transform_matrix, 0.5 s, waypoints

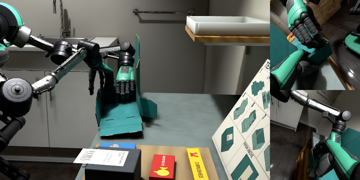R 484 54 881, -8 11 -99, 44 89 6, 71, tips 15 4 124, 22 92 125, 3 87 125, -13 90 122, -28 91 108. L 581 113 824, 0 1 -100, 11 99 1, 5, tips 15 -50 124, 21 -72 125, 4 -69 124, -12 -67 121, -28 -68 109. Base. Camera 620 -1309 1245, 1 97 -26, 100 -1 1
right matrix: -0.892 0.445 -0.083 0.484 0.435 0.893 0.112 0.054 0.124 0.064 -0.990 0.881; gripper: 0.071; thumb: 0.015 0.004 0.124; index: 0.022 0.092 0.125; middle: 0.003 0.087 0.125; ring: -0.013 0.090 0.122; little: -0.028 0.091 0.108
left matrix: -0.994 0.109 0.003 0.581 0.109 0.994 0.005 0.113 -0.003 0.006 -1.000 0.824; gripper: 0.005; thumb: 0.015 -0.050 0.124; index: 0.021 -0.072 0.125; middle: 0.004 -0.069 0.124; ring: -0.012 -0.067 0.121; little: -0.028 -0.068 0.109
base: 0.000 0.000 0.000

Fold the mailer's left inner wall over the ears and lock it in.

right matrix: -0.880 0.460 -0.113 0.487 0.457 0.888 0.056 0.050 0.126 -0.002 -0.992 0.862; gripper: 0.067; index: 0.014 0.063 0.123; middle: 0.011 0.107 0.124
left matrix: -0.994 0.112 -0.001 0.582 0.112 0.994 0.010 0.113 0.002 0.010 -1.000 0.831; gripper: 0.000; thumb: 0.015 -0.053 0.123; index: 0.021 -0.068 0.125; middle: 0.004 -0.071 0.125; ring: -0.012 -0.065 0.120; little: -0.027 -0.068 0.109
